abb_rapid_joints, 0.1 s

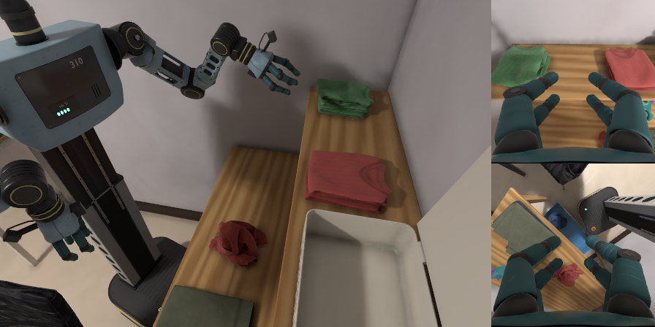R joints 62 80 -80 144 -104 84 91, 286 -234 357, -5 3 -100, -89 44 5, 33, tips 18 -24 131, 19 25 131, -19 24 131, -19 -24 131. L joints 16 38 6 126 19 -85 116, 555 384 548, 83 23 -50, 26 -96 0, 40, tips 19 28 131, 19 -28 131, -19 -28 131, -19 28 131. Torso joints 941. Base. Camera 828 -333 921, -39 63 -67, 87 49 -5
T_ROB_R: MoveAbsJ [62.4,79.7,-79.9,143.9,-103.7,83.5,90.8], vmax, fine, tool0;
T_ROB_R: g_MoveTo 32.7;
T_ROB_R: Set_thumb [18.4,-24.4,130.9];
T_ROB_R: Set_index [18.6,24.6,131.0];
T_ROB_R: Set_middle [-18.6,24.5,131.1];
T_ROB_R: Set_ring [-18.6,-23.9,130.8];
T_ROB_L: MoveAbsJ [16.3,37.6,6.4,126.0,19.2,-84.8,116.5], vmax, fine, tool0;
T_ROB_L: g_MoveTo 39.7;
T_ROB_L: Set_thumb [18.6,28.2,131.3];
T_ROB_L: Set_index [18.6,-27.7,131.3];
T_ROB_L: Set_middle [-18.6,-28.3,131.3];
T_ROB_L: Set_ring [-18.6,28.4,131.2];
Set_torso [940.9];
Set_base [0.0,0.0,0.0];

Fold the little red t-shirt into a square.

T_ROB_R: MoveAbsJ [61.7,79.7,-79.4,143.8,-103.9,83.5,90.7], vmax, fine, tool0;
T_ROB_R: g_MoveTo 32.6;
T_ROB_R: Set_index [18.6,24.6,131.1];
T_ROB_R: Set_middle [-18.6,24.9,131.0];
T_ROB_R: Set_ring [-18.6,-23.8,130.8];
T_ROB_L: MoveAbsJ [16.1,37.9,6.2,126.0,19.3,-84.5,116.9], vmax, fine, tool0;
T_ROB_L: g_MoveTo 40.0;
T_ROB_L: Set_thumb [18.6,28.0,131.2];
T_ROB_L: Set_index [18.6,-27.8,131.2];
T_ROB_L: Set_middle [-18.6,-28.4,131.2];
T_ROB_L: Set_ring [-18.6,28.1,131.1];
Set_torso [924.2];
Set_base [0.0,-0.2,0.0];
